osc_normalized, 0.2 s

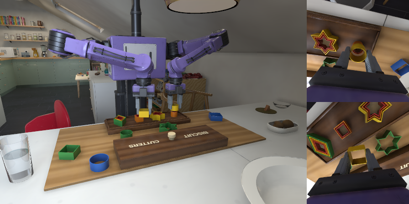R 417 -80 103, 1 0 -100, 39 92 1, 43. L 349 116 85, 0 0 -100, 1 100 0, 44. Base. Camera 1150 -332 366, -89 36 -27, 37 93 1

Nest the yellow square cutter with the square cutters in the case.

[-0.210, -0.014, -0.018, -0.001, 0.010, 0.224, 0.14, 0.000, 0.000, 0.000, 0.000, 0.000, 0.000, 0.12, 0.000, 0.000, 0.000]
